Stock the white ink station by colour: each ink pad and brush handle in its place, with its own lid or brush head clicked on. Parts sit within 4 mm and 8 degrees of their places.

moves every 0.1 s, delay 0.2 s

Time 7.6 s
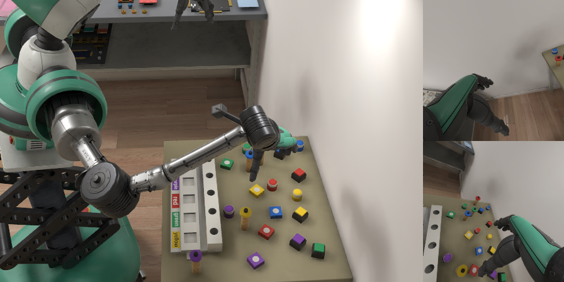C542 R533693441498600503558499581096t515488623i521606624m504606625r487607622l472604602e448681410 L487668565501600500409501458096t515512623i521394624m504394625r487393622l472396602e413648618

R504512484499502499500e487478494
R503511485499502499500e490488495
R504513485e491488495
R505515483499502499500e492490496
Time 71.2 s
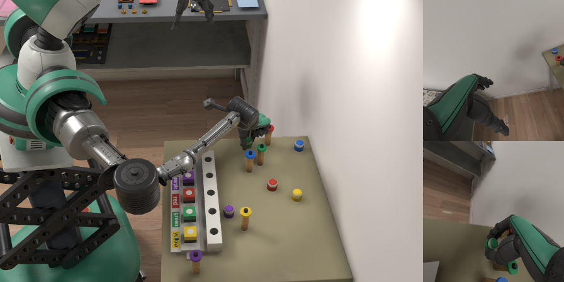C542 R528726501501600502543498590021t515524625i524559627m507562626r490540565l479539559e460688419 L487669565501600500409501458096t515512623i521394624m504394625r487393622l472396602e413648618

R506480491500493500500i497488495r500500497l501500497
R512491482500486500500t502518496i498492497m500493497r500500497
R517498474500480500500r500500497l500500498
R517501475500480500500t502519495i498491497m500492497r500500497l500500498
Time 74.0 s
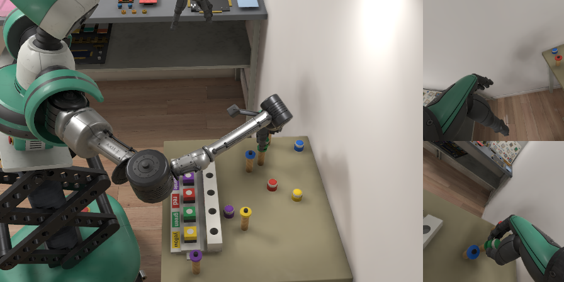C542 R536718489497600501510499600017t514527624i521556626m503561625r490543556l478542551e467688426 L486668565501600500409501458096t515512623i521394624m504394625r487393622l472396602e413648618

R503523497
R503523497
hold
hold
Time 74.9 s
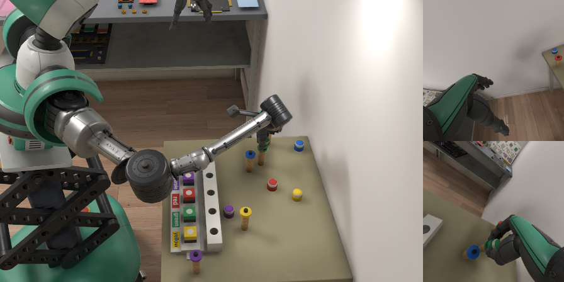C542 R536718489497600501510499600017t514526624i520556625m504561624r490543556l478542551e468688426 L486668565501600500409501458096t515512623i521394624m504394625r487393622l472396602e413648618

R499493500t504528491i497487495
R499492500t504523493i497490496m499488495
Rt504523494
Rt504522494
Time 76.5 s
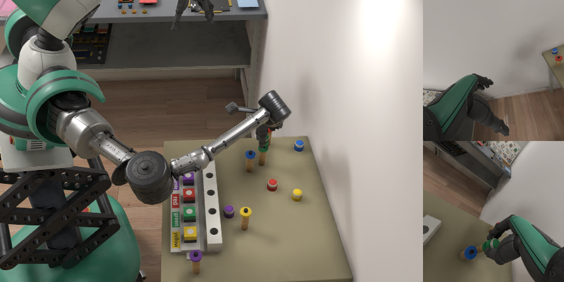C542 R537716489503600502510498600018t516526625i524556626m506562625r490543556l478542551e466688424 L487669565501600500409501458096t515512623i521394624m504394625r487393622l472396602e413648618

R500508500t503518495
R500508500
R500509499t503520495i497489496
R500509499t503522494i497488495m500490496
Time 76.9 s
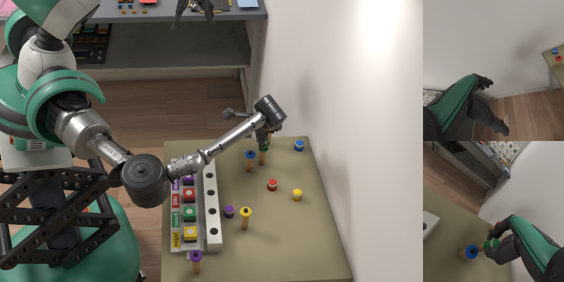C542 R537718489506600503510497599018t516526625i524556626m506561625r490543556l478542551e464688423 L487669565501600500409501458096t515512623i521394624m504394625r487393622l472396602e413648618

Rt503524493i497486495
Rt503525492i497486494m499490496
hold
R500507499500500502500t503529490i496484493m499488496
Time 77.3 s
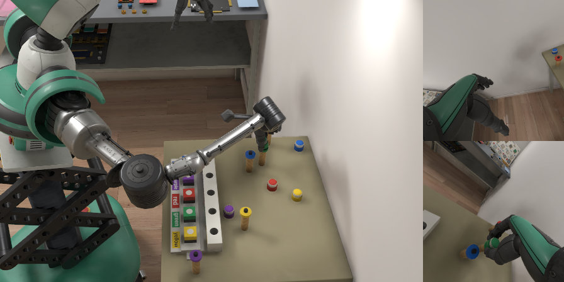C542 R537719489507600503510496599017t517525625i524555626m507561624r490543556l478542551e464688422 L487668565501600500409501458096t515512623i521394624m504394625r487393622l472396602e413648618

R501508498501500505500t504538484i495480490m500484493
R502509498502500507500t504539484i494479490m500483493
R502511498501500506500
R501514498i496479490
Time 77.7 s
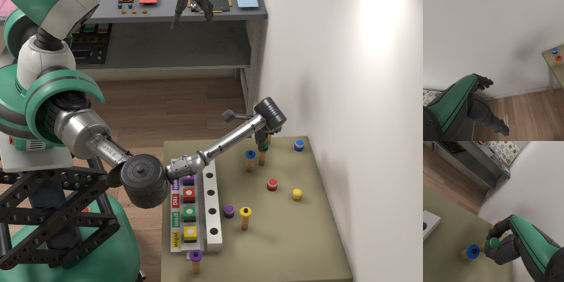C542 R537719489504600504510496599016t518527624i525554625m506561624r490543556l478542551e465688423 L487668565501600500409501458096t515512623i521394624m504394625r487393622l472396602e413648618

R501516498
R501518498t502538484i496482491
hold
hold
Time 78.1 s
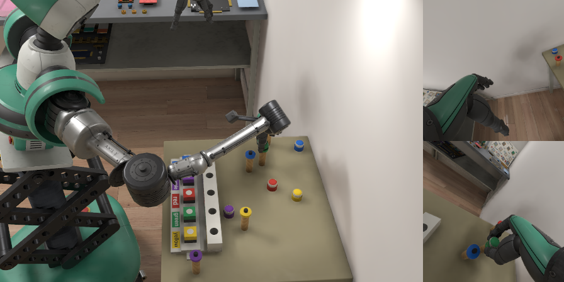C542 R537720489500600506510494599016t518526624i523555626m507560624r490543556l478542551e466689424 L486668565501600500409501458096t515512623i521394624m504394625r487393622l472396602e413648618

Ri494491496
Rt500529487i496493498m498485494
Rt503522489i494488495m499494498
R498498500t499492505i500502502m500507506r500498510l501497509
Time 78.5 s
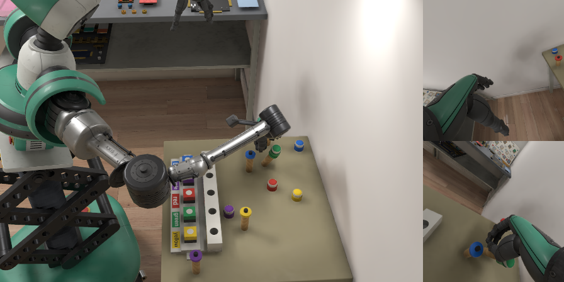C542 R537725489499600505510495599000t516543620i525547623m506548619r490543556l478542551e466690424 L487669565501600500409501458096t515512623i521394624m504394625r487393622l472396602e413648618

Rt499495504m501504505
Rt499497503i498502501m501502504
Rt500502501i499500500
Rt501508497i498495498m499497498l500501500
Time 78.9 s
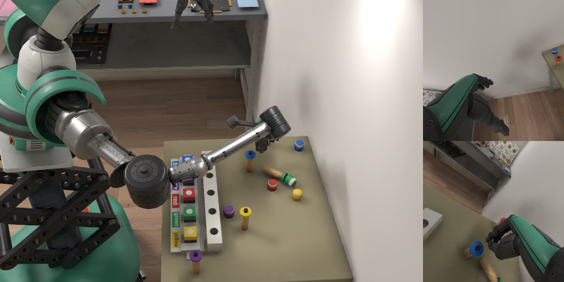C542 R537724488499600505510495599000t515541623i525550626m506552624r490541563l479539557e465690424 L487668565501600500409501458096t515512623i521394624m504394625r487393622l472396602e413648618

Rt503522491i497489495m499490494r500500497l500500498
Rl501500497
R500499500t502515494i498492497m499493497r500500498l501500498
R500495500t501502498i500503500m499503500
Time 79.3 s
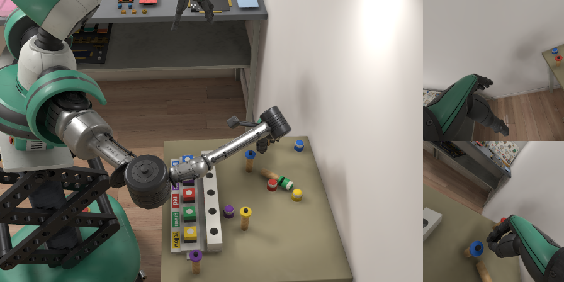C542 R537725488499600505510495599000t515543623i523549625m506551624r490541565l479539559e465690424 L487668565501600500409501458096t515512623i521394624m504394625r487393622l472396602e413648618

R500489500t500481501i502520502m499520502r500500502l500500501
R500483500t500468501i502531501m500527501l500500502
R501481498500501500500t500470502i500523501m500524501r500500502
R506486490500506500500t500482500i498516499m500515500
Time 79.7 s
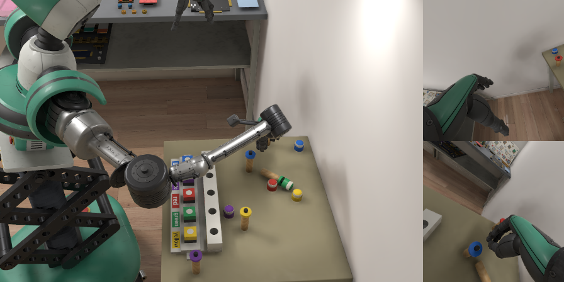C542 R537722488499600505510495599000t515542623i524554626m506556625r490541564l479539557e466690424 L487669565501600500409501458096t515512623i521394624m504394625r487393622l472396602e413648618

R513494480499512500500i498506499r500500501l500500501
R520499469499519500500t500498500i499503499e493494492
R525502461499524500500e492493491
R527505457499526499500
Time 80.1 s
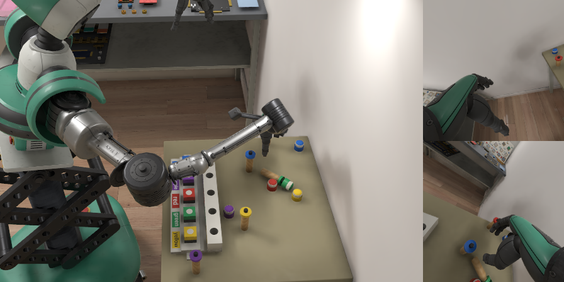C542 R540717484499600505519496598054t515512624i524581626m506581626r490541566l479539559e465688424 L487669565501600500409501458096t515512623i521394624m504394625r487393622l472396602e413648618

R527509458499525499500
R526514460499524500500
R524517464498522500500
R516518475498516500500
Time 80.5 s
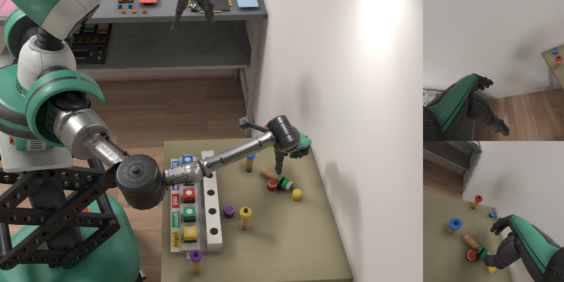C542 R551719467501600504552496585055t515511624i524581626m506582626r490541566l479539560e462686420 L487668565501600500409501458096t515512623i521394624m504394625r487393622l472396602e413648618

R509518486499509500500
R504513494
R501508498
R499504500
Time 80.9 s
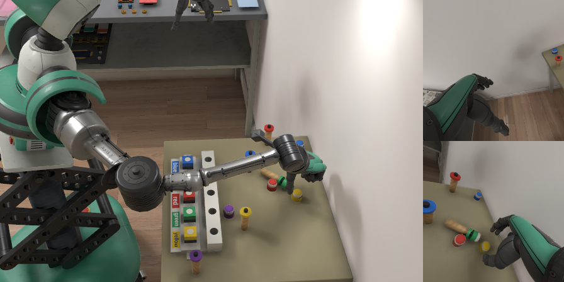C542 R559726456501600502571498570055t515511624i524581626m506582626r490541566l479539560e462688420 L487669565501600500409501458096t515512623i521394624m504394625r487393622l472396602e413648618

hold
hold
R500500501t500502500m500499500
R500505501500500499500t500506500i500495500m500494500
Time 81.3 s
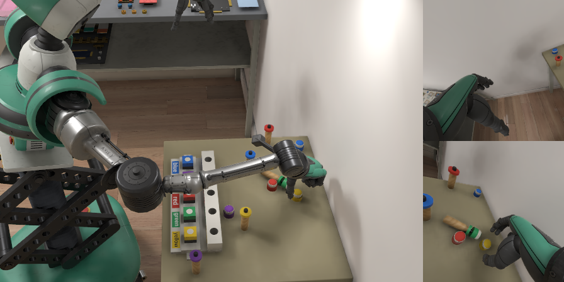C542 R559729455501600502571498570055t515511624i524581626m506582626r490541566l479539560e462688420 L487669565501600500409501458096t515512623i521394624m504394625r487393622l472396602e413648618

R499511501
R499514500t500505500i500495500m500494500
R500514500t500504500i500494500m500494500
R500511500t500504500i500494500m500494500
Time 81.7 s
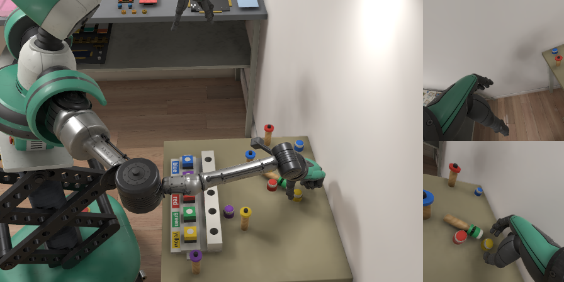C542 R559732456502600502571498570045t515516624i524577626m506577626r490541566l479539560e461688419 L487669565501600500409501458096t515512623i521394624m504394625r487393622l472396602e413648618

R500508500t500504500i500494500m500494500
Rt500504500i500494500m500494500
Rt500504500i500494500m500494500
Rt500505500i500494500m500494500
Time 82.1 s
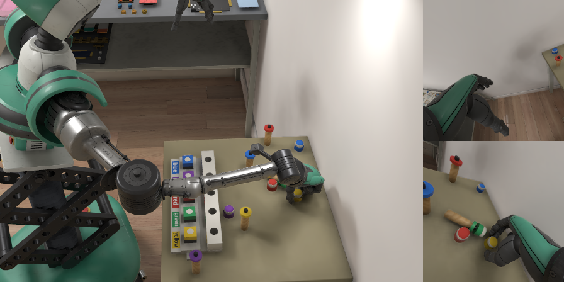C542 R559736456502600502571498570034t515521624i524570626m506569626r490541566l479539560e461689420 L487669565501600500409501458096t515512623i521394624m504394625r487393622l472396602e413648618

Rt500505500i500494500m500494500
Rt500505500i500494500m500494500
Rt500501499i500498499m500498499
Rt500510497i499496498m500496497r500500499l500500499
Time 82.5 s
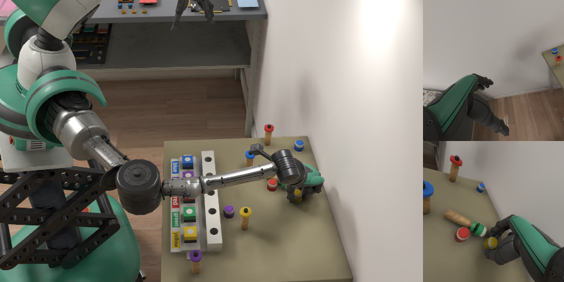C542 R559736456502600502571498570024t515524625i524563626m506563626r490541566l479539560e461689420 L487669565501600500409501458096t515512623i521394624m504394625r487393622l472396602e413648618

Rt501518495i499493497m500493496r500500497l500500497
Rt502524494i498490497m499490496l501500497
Rt502522494r500500497
Ri498489497r500500497l501501497
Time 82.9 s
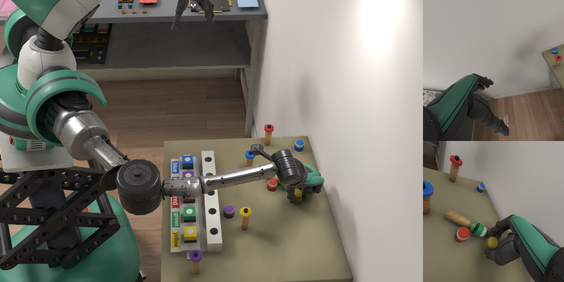C542 R559736456502600502571498570021t515526624i524562625m507562625r490541564l479539558e461689420 L487669565501600500409501458096t515512623i521394624m504394625r487393622l472396602e413648618

R500498500i498488496m500489495
R500496500r500500497l500500498
R499493500r500500497l500500498
R498490500
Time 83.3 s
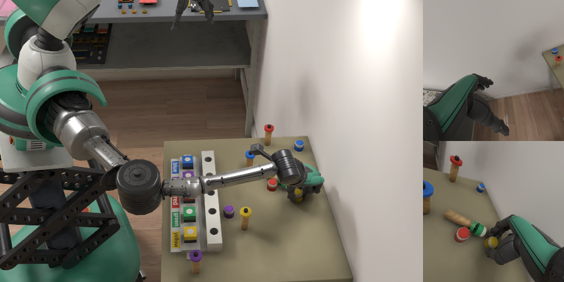C542 R559736456502600502571498570020t515527624i524562626m506562625r490541561l479540555e461689420 L487669565501600500409501458096t515512623i521394624m504394625r487393622l472396602e413648618

R496483497500501500500m500490496r500501497l500501498
R492476494500503500500
R482471488500505500500
R473469483500507500500r499501499l500501499
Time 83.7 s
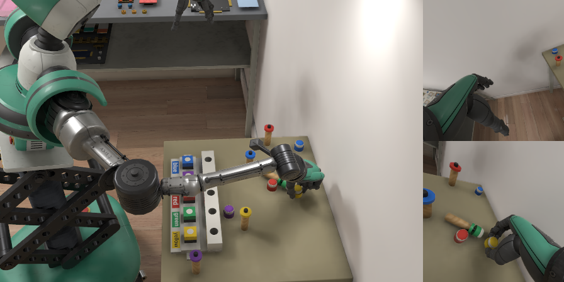C542 R558730455502600502572497569020t515527624i524562625m506562625r491541557l479540552e461688419 L487669565501600500409501458096t515512623i521394624m504394625r487393622l472396602e413648618

R466472478500509500500
R462478475500510500500
R460484474501510501500e454481480
R460489473501511501500e453484484
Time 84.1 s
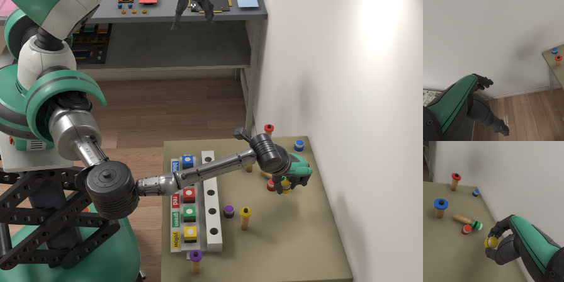C542 R546718447503600501580497560020t515527624i524562625m507562625r490542556l478541551e449682410 L487669565501600500409501458096t515512623i521394624m504394625r487393622l472396602e413648618

R460493474501511501500
R463495475500510500500
R471499481500507500500
R480501487500505501500
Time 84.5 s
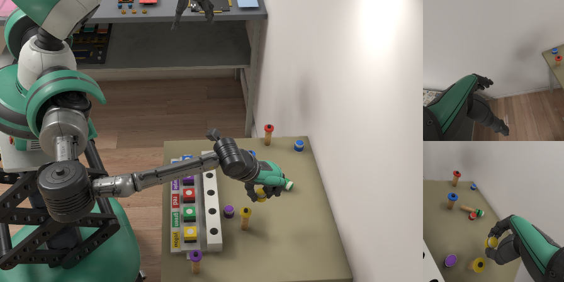C542 R530714435503600501588497547020t515527624i524562625m507562625r490542556l478541551e429674403 L487669565501600500409501458096t515512623i521394624m504394625r487393622l472396602e413648618

R490504493
R496505497
hold
R500500500
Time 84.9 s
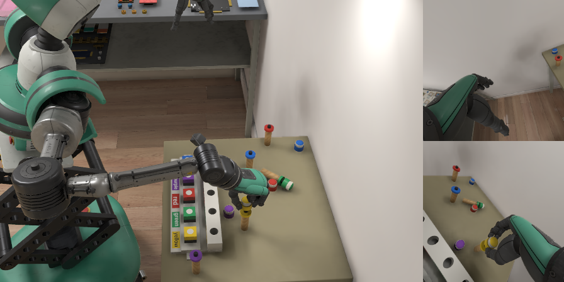C542 R522715430503600501591497541020t515527624i524562625m507562625r490542556l478541551e418670401 L487669565501600500409501458096t515512623i521394624m504394625r487393622l472396602e413648618

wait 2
R501502500501501500500t502526491i498487495m499488494r500501499
R501505500502501500500t502527490i498486495m499487494
R501507500
R500508500
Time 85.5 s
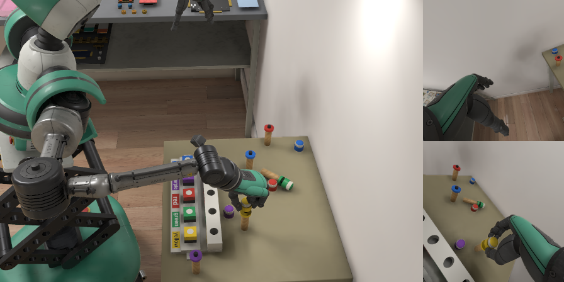C542 R522716430502600501591497541020t515527624i524562625m506562625r490542556l478541551e418670401 L487669565501600500409501458096t515512623i521394624m504394625r487393622l472396602e413648618

R499508500
R499509499
R500511499
R500513499
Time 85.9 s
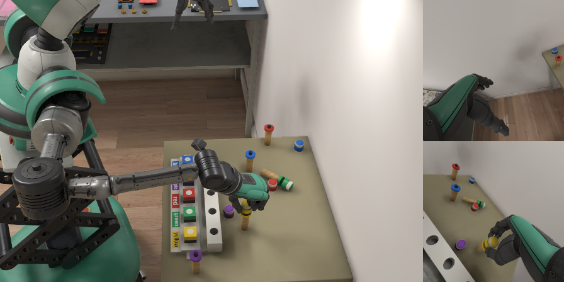C542 R523718430503600503591496540019t515527624i524562625m506561625r490543556l478541551e418670401 L487668565501600500409501458096t515512623i521394624m504394625r487393622l472396602e413648618

R500513499
hold
hold
R500516499t503532488i497484494m499485494
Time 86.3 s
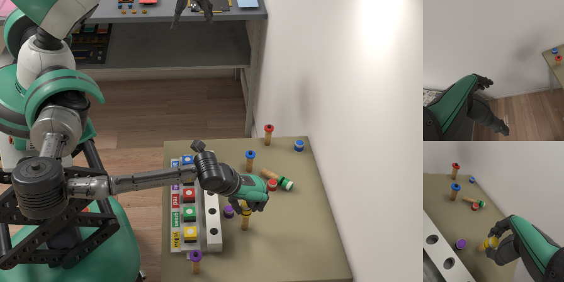C542 R523719430504600503591496540019t515527624i524561625m506561624r490543556l478541551e418670401 L486668565501600500409501458096t515512623i521394624m504394625r487393622l472396602e413648618

R499519499t503533487m499485493
R499519498
hold
hold
Rt503534487
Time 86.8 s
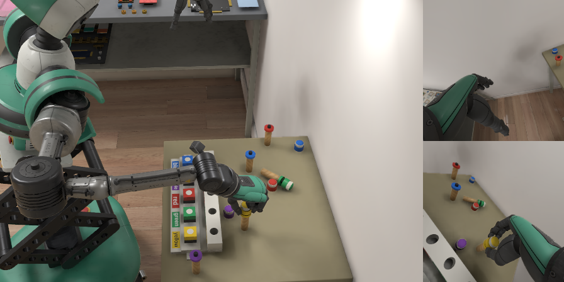C542 R523720430504600503591495540019t515527624i524561625m505560623r490543556l478541551e418670401 L486668566501600500409501458096t515512623i521394624m504394625r487393622l472396602e413648618

R500514499t503532488m500487495
R500507499t502529490i498486495m500488496
R500499500t502527491i498488496m501489497
R500492500t502525492m501490497
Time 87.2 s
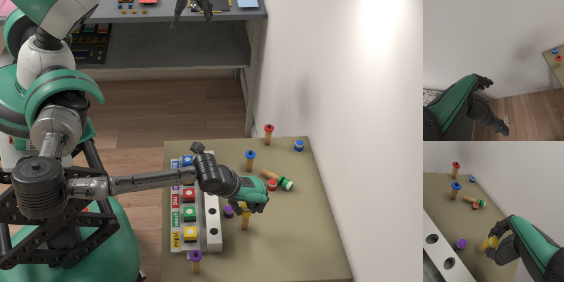C542 R523720430504600503591495540019t516527624i523561625m505560623r490543556l478541551e418670401 L486668566501600500409501458096t515512623i521394624m504394625r487393622l472396602e413648618

R496485498500502501500t501521494i498490497m501490496l500501500
R487477494500506500500t501520494
R477474491500511500500m499489495
R468479486500516500500e462489504
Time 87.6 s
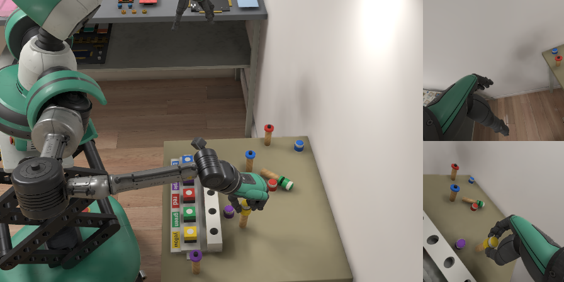C542 R522717430502600503592497540020t516527624i524562625m506561625r490543556l478542551e417670401 L487669565501600500409501458096t515512623i521394624m504394625r487393622l472396602e413648618

R463486483500519500500
R467493485500517500500
R476499490500512500500
R487504495500506501500
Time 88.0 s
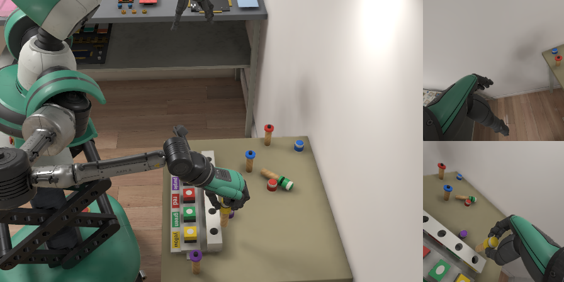C542 R508708423504600502599496516020t516527624i524562625m505561625r490543556l478542551e402665403 L487669565501600500409501458096t515512623i521394624m504394625r487393622l472396602e413648618

R496506498
hold
R500501500
hold
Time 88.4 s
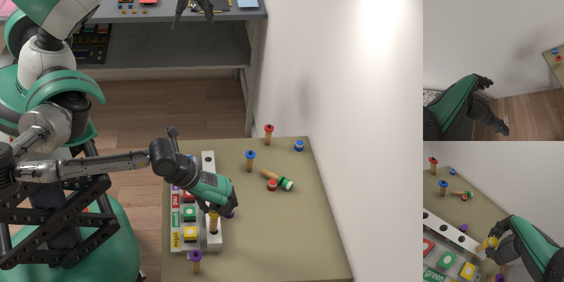C542 R503709421503600502600497508020t516527624i524562625m505561625r490543556l478542551e394663405 L487669565501600500409501458096t515512623i521394624m504394625r487393622l472396602e413648618

hold
hold
hold
R499501500498501498500
R499503500497501496500t502520495m500489495
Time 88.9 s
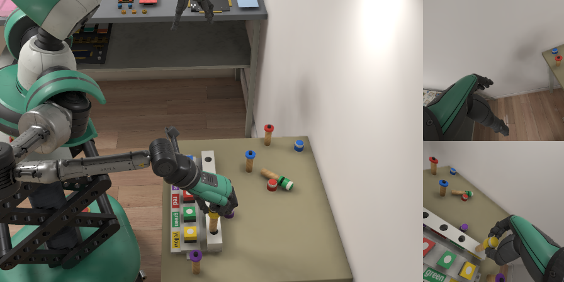C542 R503709421503600502600497508020t516527624i524562625m505561625r490543556l478542551e394663405 L487668565501600500409501458096t515512623i521394624m504394625r487393622l472396602e413648618

R498504500497500496500
R499505500
R500506500500500500500
R500506500
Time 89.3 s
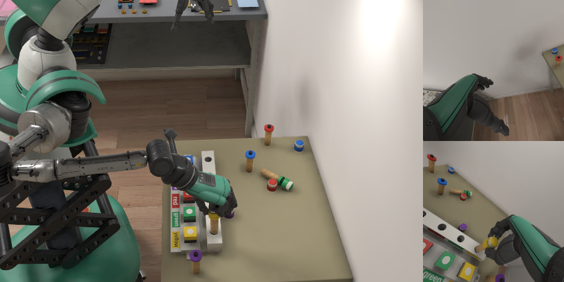C542 R503710421507600498599493507020t516526624i524562625m506560625r490543556l478542551e392662406 L487669565501600500409501458096t515512623i521394624m504394625r487393622l472396602e413648618

R500505500
R500505501
R500506501
R500506500
